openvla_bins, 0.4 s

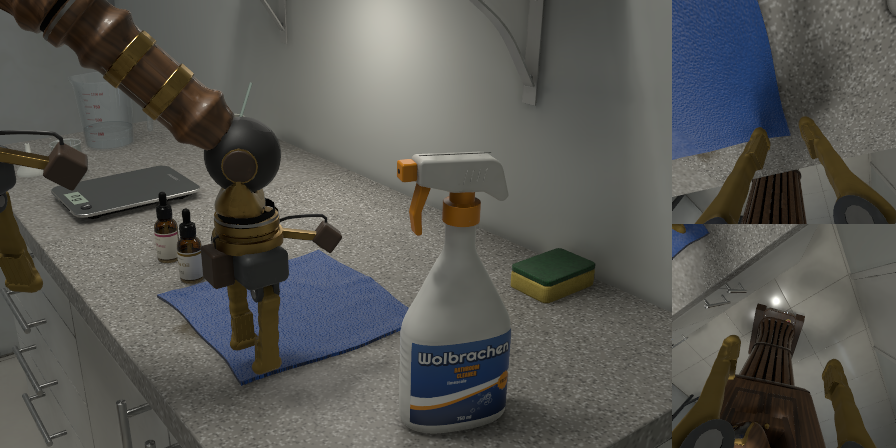R -273 67 592, 2 92 38, -19 38 -91, 100. L -85 128 808, 1 92 39, 53 32 -79, 38. Camera 1337, -2 -92 -38

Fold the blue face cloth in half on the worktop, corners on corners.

128 128 128 128 128 128 255 127 130 129 128 127 128 97
